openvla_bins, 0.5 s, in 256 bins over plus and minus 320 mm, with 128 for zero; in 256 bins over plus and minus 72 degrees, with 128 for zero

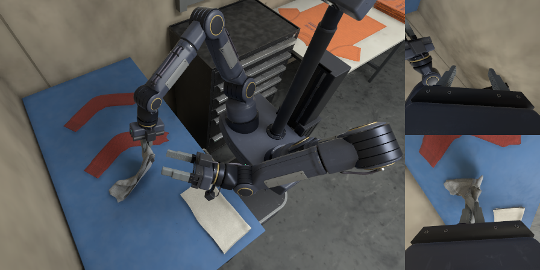R -209 50 903, -17 74 65, 86 -21 46, 8. L -93 75 664, -96 -25 -11, -2 45 -89, 76. Base. Camera 1836, 2 -55 -83

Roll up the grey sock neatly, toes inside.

122 113 69 117 88 98 18 128 128 128 128 128 128 177 128 128 128
